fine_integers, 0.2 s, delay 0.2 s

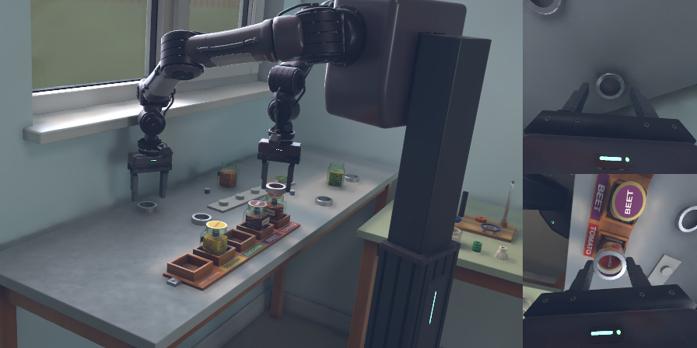R 310 54 935, 0 -1 -100, 78 62 -1, 55. L 569 285 865, 0 0 -100, 17 98 0, 70. Base. Camera -722 1136 1421, 68 -67 -29, -68 -73 9
30966,5432,93524,13645,28292,-93,5483,56948,28511,86538,2737,31293,5,7033,0,0,0

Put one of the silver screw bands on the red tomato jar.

31001,5387,93503,13653,28293,-86,4522,57094,28515,86244,2736,31254,3,7033,-17,13,4
